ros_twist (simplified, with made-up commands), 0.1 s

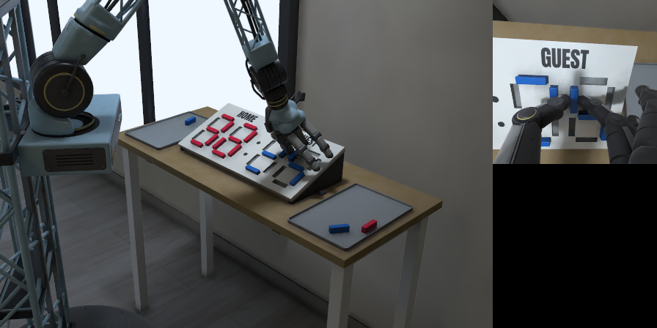R 674 187 100, 34 20 -92, 58 -82 3, 10, tips 0 -19 176, 30 110 167, 0 14 179, -30 111 168. Base. Camera 331 -1405 822, 11 90 -43, 99 -12 1

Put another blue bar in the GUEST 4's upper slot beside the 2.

twist: {linear: {x: 0.000, y: 0.000, z: 0.000}, angular: {x: 0.00, y: 0.00, z: 0.00}}
gripper: {position: 0.000}
thumb: {thumb_x: 0.000, thumb_y: 0.000, thumb_z: 0.000}
index: {index_x: 0.000, index_y: -0.001, index_z: 0.011}
middle: {middle_x: 0.000, middle_y: 0.000, middle_z: 0.000}
ring: {ring_x: 0.000, ring_y: 0.000, ring_z: 0.000}
cmd_vel: {linear: {x: 0.000, y: 0.000}, angular: {z: 0.00}}
